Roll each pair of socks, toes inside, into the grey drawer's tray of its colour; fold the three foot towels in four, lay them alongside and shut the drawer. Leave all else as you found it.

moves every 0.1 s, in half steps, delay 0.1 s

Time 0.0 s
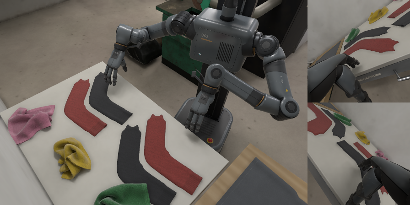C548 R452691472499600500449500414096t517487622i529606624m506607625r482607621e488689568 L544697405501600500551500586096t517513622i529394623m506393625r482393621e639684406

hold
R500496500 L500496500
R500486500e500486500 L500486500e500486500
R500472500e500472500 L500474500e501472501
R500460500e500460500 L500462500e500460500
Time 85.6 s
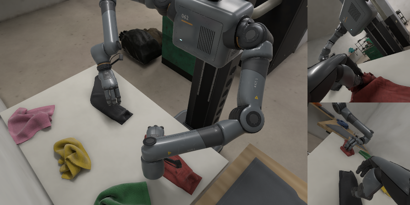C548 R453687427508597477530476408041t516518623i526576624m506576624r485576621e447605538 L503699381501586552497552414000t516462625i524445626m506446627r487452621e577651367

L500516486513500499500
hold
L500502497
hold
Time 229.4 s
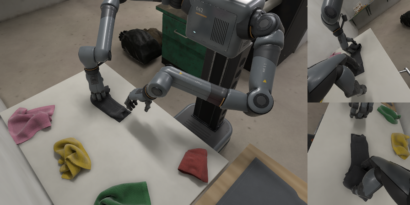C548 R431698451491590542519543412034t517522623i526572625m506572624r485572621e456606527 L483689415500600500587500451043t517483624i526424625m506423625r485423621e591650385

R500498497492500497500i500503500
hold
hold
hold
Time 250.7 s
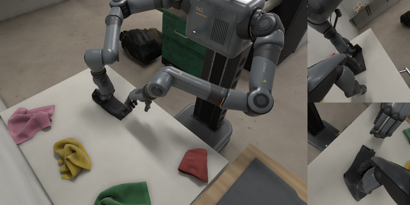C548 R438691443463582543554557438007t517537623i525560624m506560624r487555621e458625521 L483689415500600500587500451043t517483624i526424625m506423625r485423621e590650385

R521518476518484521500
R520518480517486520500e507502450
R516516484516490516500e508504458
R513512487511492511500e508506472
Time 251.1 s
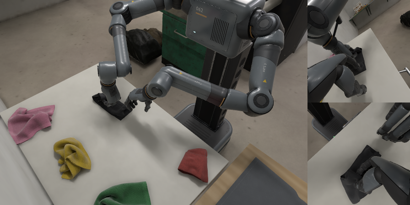C548 R442695438446568550550574454007t517537623i525560624m506560624r487555621e459627509 L483689415500600500587500451043t517483624i526424625m506423625r485423621e590650385

R508508494506494506500
hold
hold
hold
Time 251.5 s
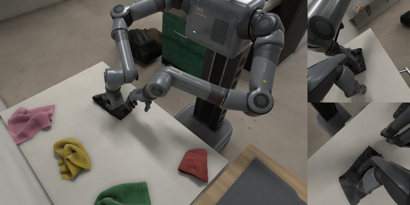C548 R444697436440562551547579461007t517537623i525560624m506560624r487555621e460628505 L483689415500600500587500451043t517483624i526424625m506423625r485423621e591649385

R501504499 L511498492
R501508499 L520498483500498500500
R501506499494500494500 L524496479
R501500499489500489500 L524496479
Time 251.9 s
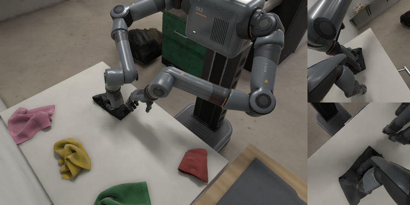C548 R444697436440562551547579460007t517537623i525560624m506560624r487555621e460628505 L485689413500600500588500452043t517483624i526424625m506423625r485423621e593649384

R503496500489500486500t500506498i500495499m500498500r500501500 L523496480500498500500
R501496499489502486500t500499500i500500499m500501501r500505500 L523496483
R501496499489502486500t499493500i500504500m500504500r499509500 L524496479
R501496499489500486500t499495500i500502500m500502500r499506500 L524496479500498500500
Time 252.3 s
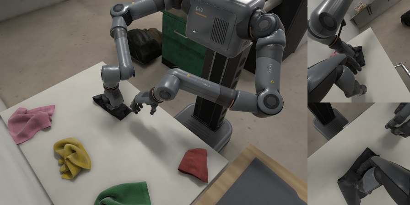C548 R444697436447571546554570454008t517536623i525560625m506560624r487557621e460628509 L490688409500600500588500453043t517483624i526424625m506423625r485423621e599649383

R504498499487500484500t500490501i501507501m500507500r499508500 L523496480
R503496497487500484500t500494500i500503500m500503500r500503500 L523496480
R501496499489500486500t500493500i501507500m500506500r499507500 L523496480500498500500
R501498499489500489500t500499500i500501500m500501500r500502500 L523496480
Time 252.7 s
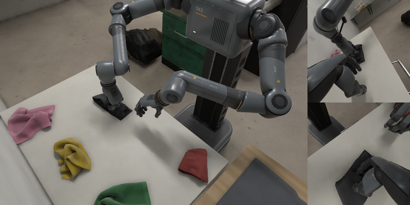C548 R445697435455581539562559448023t517527624i525566625m506566625r486566621e459628513 L495687405499600500589501454043t517483624i526424625m506423625r485423621e604647381

R501498499487500487500t500495500i501506500m500506500r499507500 L524496479
R503498500489500486500t500498500i500502500m500502500r500502500 L524496479501498499500
R503498500489500486500t500493500i501507500m500508500r499507500 L524498482
R501496499490502487500 L521498482499498499500
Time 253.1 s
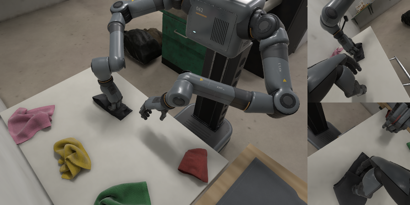C548 R446697434463588531567548444031t517523623i526571625m506571624r485571621e459629517 L500686400499600501589501455043t517483624i526424625m506423625r485423621e610646381

L513498490
R500500500497500497500 L504498496500500500500
hold
R500500500
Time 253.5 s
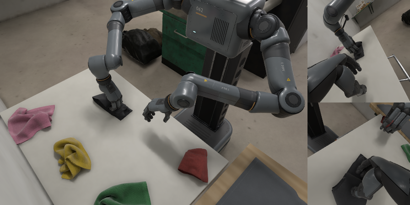C548 R446696434469591527569541441042t517518624i526576625m506576625r485576621e459629519 L503686398500600500590500456043t517483624i526424625m506423625r485423621e613645380

hold
Rt500498500i500502500m500501500r500502500
R501494499499500499500t500497500i500503500m500502500r500503500
R501490499494500494500t500498500i500502500r500502500
R500486500493500490500t500496500i500504500m500504500r500504500
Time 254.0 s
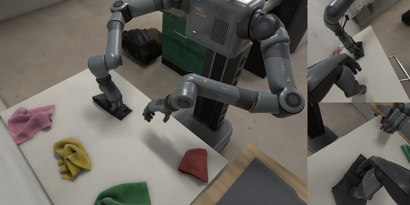C548 R447696434469592526570540441044t516517624i526577625m506577625r485577621e459629519 L503686397500600500590500456043t517483624i526424625m506423625r485423621e613645380

R497482503490500487500t500498500i500502500m500502500r500502500
R492474506486502483500t500496500i500504500m500504500r500504500
R489472511482502479500i500502500m500502500r500502500
R483474514479500476500t500497500i500503500m500503500r500503500
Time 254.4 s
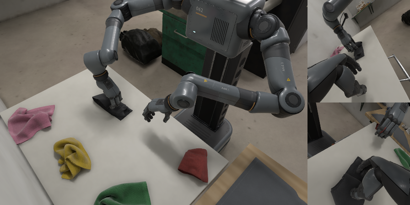C548 R446692434478596519573529438050t516514624i527580625m506581625r484581621e458629523 L503686397500600500590500456043t517483624i526424625m506423625r485423621e613645380

R479478518480500475500m500501500
R476488521480500475500i500501500r500501500e501500524
R476498521479502476500
R473502521480502477500
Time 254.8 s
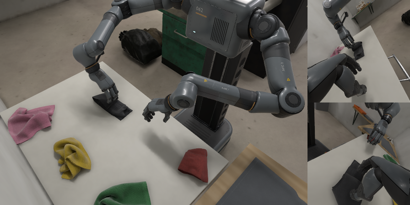C548 R443688437496600503576505436055t516511624i527583625m506583625r484583621e459629529 L503686398500600500590500456043t517483624i526424625m506423625r485423621e613645380

R473504524482500476500
R475506523483500477500
R476506521484500482500
R480506517487500484500
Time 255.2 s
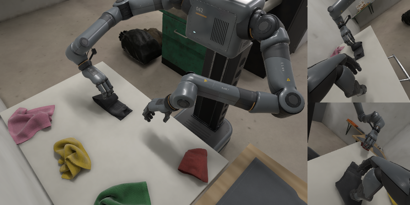C548 R438688442514598488575482436056t516511624i527583625m506583625r484583621e460632531 L503686398500600500590500456043t517483624i526424625m506423625r485423621e613645380

R484504513491500489500
R492502508494500494500
hold
hold
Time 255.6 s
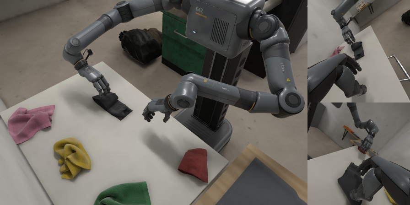C548 R434689444522596481573471438056t516511624i527583625m506583625r484583621e461634530 L503686398500600500590500456043t517483624i526424625m506423625r485423621e613645380

hold
R503504497503504500500t501496500i500504500m500504500r500504500
R503506494504506501500t501497500i500502500m500503500r500502500
R506510494503508503500t500492500i501507500m500508500r499507500
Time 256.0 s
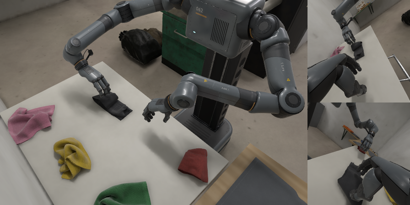C548 R435690444522596481572471437059t517509624i527585625m506584625r484585621e461634531 L503686398500600500590500456043t517483624i526424625m506423625r485423621e613645380

R506512494503508503500t500498500i500502500m500502500r500502500
R506516494503508503500t500493500i501507500m500506500r499507500
R506518494503506503500t500498500i500502500m500502500r500502500
R504522499503502503500t500492500i501508500m500508500r499508500
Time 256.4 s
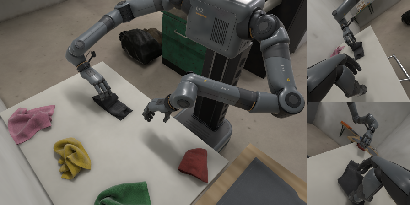C548 R436693443519597482569474432070t517504624i528590625m506590625r484590621e461635532 L503686398500600500590500456043t517483624i526424625m506423625r485423621e613645380

R504526499t500497500i500502500m500503500r500502500
R501528499t500495500i500505500m500505500r500505500
R501526499
R500514500
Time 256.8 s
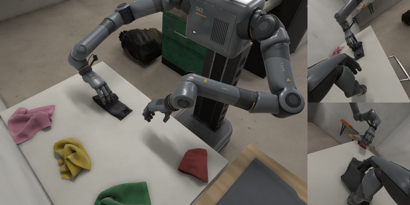C548 R436698442518597483569476431081t517498624i528595625m506595625r483595621e462637531 L503686398500600500590500456043t517483624i526424625m506423625r485423621e613645380

hold
Rt500499500
R500502500
hold
Rt500502500i500497500m500498500r500498500
R500504500499500499500t500503500i500499500m500499500r500495500
R501504499496500496500t500507501i500497501m500498500
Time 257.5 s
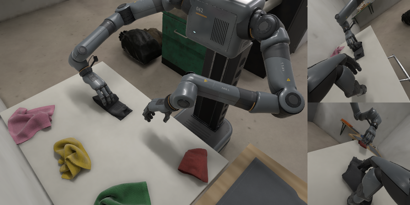C548 R436699442518597484569476431083t517497624i528596625m506597625r483596621e462638531 L503686398500600500590500456043t517483624i526424625m506423625r485423621e613645380

Rt500511501i500495501m500497500r500495500e500500497
R503504497494500494500t500508501i500497500
R504506496494500494500t501509501i500497500
R506506497494500494500t500504500m500498500r500498500
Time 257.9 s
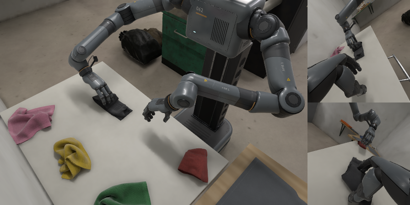C548 R436699442519596481568473432073t517503624i528592626m506593625r483591621e462638531 L503686398500600500590500456043t517483624i526424625m506423625r485423621e613645380

R506506497494500494500t500508500i500497500m500497500
R503508497496500493500i500497500
R503508497496500493500t501507500i500496500m500497500r500498500
R506508497494500494500t501507500i500496500m500496500r500496500
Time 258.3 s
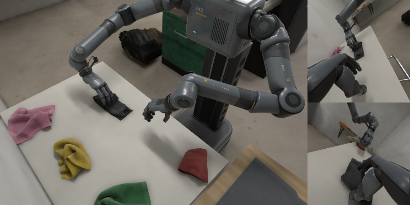C548 R437699441522595479567469433066t517508624i527589626m506591625r484589621e462639530 L503686398500600500590500456043t517483624i526424625m506423625r485423621e613645380

R506508497494500494500i500495500m500496500r500495500
R506508497493500493500t500506499i500495499m500495499r500495500
Rt500506499i500495499m500495499r500495500
R503506497494500494500t500507499i500494499m500494500r501494500
